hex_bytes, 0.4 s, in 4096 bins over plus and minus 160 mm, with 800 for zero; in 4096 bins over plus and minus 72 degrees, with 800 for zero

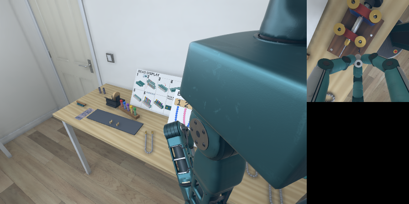R 147 630 479, 21 98 0, -48 10 -87, 12, tips 0 -14 153, 14 8 152, -11 7 152. Base. Camera 738, -2 56 83, 100 3 0

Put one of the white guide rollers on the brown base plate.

81380D81B7FB7FC800FFF800800800800800800800800800800800800
